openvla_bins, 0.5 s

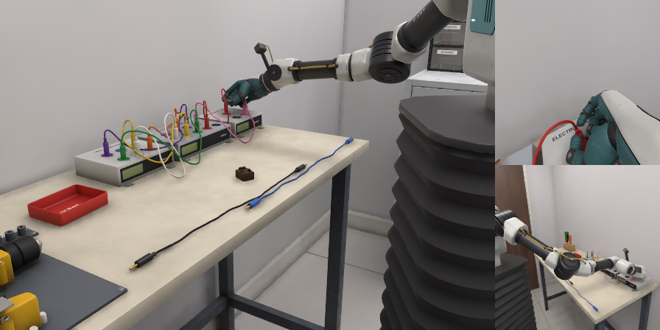R -71 -182 1466, -77 64 -2, -30 -33 90, 6, tips 17 32 106, 18 62 108, 6 44 71, -10 41 63, -22 40 57. Base. Camera 390, -1 -94 -33

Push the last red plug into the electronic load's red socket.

128 125 126 129 128 128 13 128 129 128 128 128 128 128 128 130 128 127 129 128 127 129 128 128 128
